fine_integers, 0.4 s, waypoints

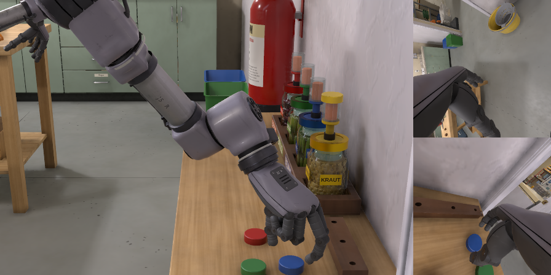R 170 -716 42, 0 0 -100, 14 -99 0, 58, tips 15 10 125, 24 83 125, 5 83 125, -11 40 66, -27 38 59. L 274 436 180, -48 48 -73, -87 -29 39, 96, tips 15 12 123, 26 -105 124, 5 -106 125, -16 -106 122, -40 -102 103. Base. Camera -479 -1228 507, 63 70 -33, 74 -67 0
17049,-71574,4165,31339,2144,26,5830,1456,1002,12463,2380,8334,12526,500,8329,12512,-1129,3978,6565,-2710,3783,5903,27419,43632,17993,-22065,18358,11189,9600,1502,1197,12309,2592,-10542,12444,500,-10619,12530,-1612,-10638,12167,-3972,-10202,10318,0,0,0

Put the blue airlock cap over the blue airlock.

17038,-71563,2012,31329,2146,15,4676,1457,1767,12463,2279,7623,12527,500,7663,12512,-1151,3992,6498,-2713,3781,5911,27416,43630,17995,-22064,18357,11190,9600,1500,1195,12309,2592,-10541,12444,500,-10617,12530,-1612,-10637,12167,-3972,-10202,10319,-3,-8,-1
